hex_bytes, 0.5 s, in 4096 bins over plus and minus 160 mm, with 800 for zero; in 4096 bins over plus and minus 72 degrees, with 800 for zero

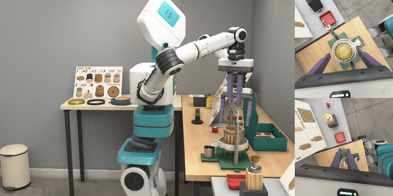R 346 326 1385, 0 100 -1, -86 1 51, 22. L 410 491 1624, -13 96 -26, -89 0 46, 114. Base. Camera 679, 0 22 98, 100 1 0

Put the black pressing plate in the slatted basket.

800800800800800800D43708BBD4807A478195F299800800800
